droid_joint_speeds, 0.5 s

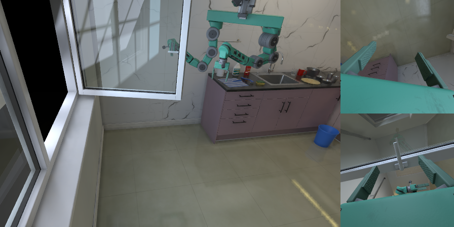R joints 82 -6 17 113 145 -129 82, 272 -519 1389, 92 39 0, 0 0 -100, 104. L joints -42 -30 94 51 64 -152 106, 324 -60 1223, 0 0 -100, 0 -100 0, 104. Torso joints 539. Base. Camera 1986 158 1791, -81 -31 -50, -39 92 6

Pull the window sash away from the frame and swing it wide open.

done
